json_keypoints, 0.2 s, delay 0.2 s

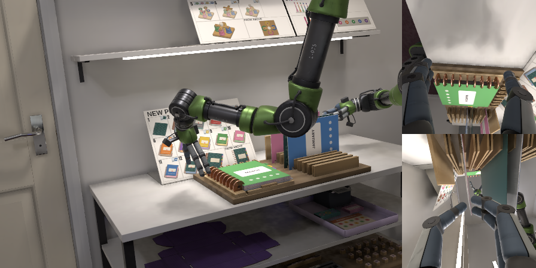R 601 -205 945, -4 98 -21, -100 -4 1, 7, tips 0 -13 145, 12 12 146, -12 12 147. L 494 445 893, -2 -21 -98, 100 -6 0, 126, tips 0 75 145, 12 -74 147, -12 -74 146. Base. Camera -796 1016 1295, 89 -41 -21, -43 -90 -8
{"right": {"points": [605.6, -322.8, 970.0, 614.8, -205.0, 945.0, 587.4, -205.9, 945.4], "thumb": [0.0, -12.7, 145.2], "index": [11.5, 12.1, 146.4], "middle": [-11.5, 11.7, 146.5]}, "left": {"points": [496.0, 470.8, 1010.2, 567.1, 440.7, 892.9, 421.3, 450.0, 893.1], "thumb": [0.0, 75.1, 145.4], "index": [11.5, -74.2, 146.9], "middle": [-11.5, -74.3, 146.3]}, "base": [0.0, 0.0, 0.000]}

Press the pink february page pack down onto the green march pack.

{"right": {"points": [603.5, -302.7, 970.3, 612.1, -184.9, 945.5, 584.7, -186.1, 945.4], "thumb": [0.0, -12.3, 145.1], "index": [11.5, 11.7, 147.1], "middle": [-11.5, 11.5, 146.6]}, "left": {"points": [496.4, 470.8, 1009.9, 567.5, 440.7, 892.5, 421.7, 450.1, 892.8], "thumb": [0.0, 74.6, 145.3], "middle": [-11.5, -73.5, 146.3]}, "base": [0.0, -0.1, 0.000]}
